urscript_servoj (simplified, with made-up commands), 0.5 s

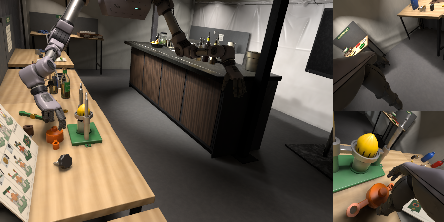R joints 14 27 61 60 -56 -61, 489 -439 81, 0 1 -100, 82 57 0, 84, tips 15 -3 124, 25 96 126, 5 96 126, -11 40 66, -27 37 59. L joints 21 21 79 22 -64 -4, 593 424 232, 0 0 -100, -100 0 0, 96, tips 15 12 123, 26 -105 124, 5 -106 125, -16 -106 122, -40 -102 103. Torso joints 664. Base. Camera 1541 -477 548, -82 46 -35, 45 89 11
right: servoj([0.2472, 0.4785, 1.0652, 1.0461, -0.9782, -1.0607])
right: rq_move(32)
right: set_thumb([0.015, -0.003, 0.124])
right: set_index([0.025, 0.096, 0.126])
right: set_middle([0.005, 0.096, 0.126])
right: set_ring([-0.011, 0.040, 0.066])
right: set_little([-0.027, 0.037, 0.059])
left: servoj([0.3702, 0.3648, 1.3817, 0.3917, -1.1191, -0.0748])
left: rq_move(0)
left: set_thumb([0.015, 0.012, 0.123])
left: set_index([0.026, -0.105, 0.124])
left: set_middle([0.005, -0.106, 0.125])
left: set_ring([-0.016, -0.106, 0.122])
left: set_little([-0.040, -0.102, 0.103])
set_torso([0.664])
set_base([0.000, 0.000, 0.0000])

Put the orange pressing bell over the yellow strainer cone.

right: servoj([0.3546, 0.4325, 0.7987, 1.0798, -0.9020, -1.2482])
right: rq_move(34)
right: set_thumb([0.015, -0.002, 0.124])
right: set_index([0.025, 0.095, 0.126])
right: set_ring([-0.011, 0.040, 0.065])
